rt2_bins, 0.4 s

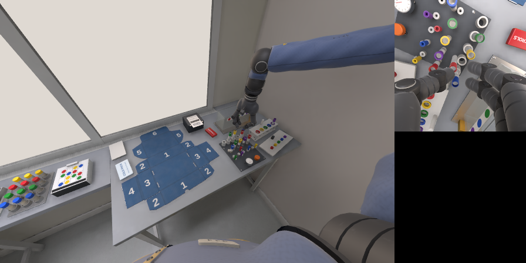R 675 -362 142, 2 -1 -100, 75 66 1, 18, tips 0 -21 177, 15 20 178, -15 20 178. Base. Camera 137 -19 668, 70 -10 -71, -14 -99 0

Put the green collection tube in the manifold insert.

0 118 168 123 128 130 149 224 128 128 128 128 128 128 128 128 128 128 128 128
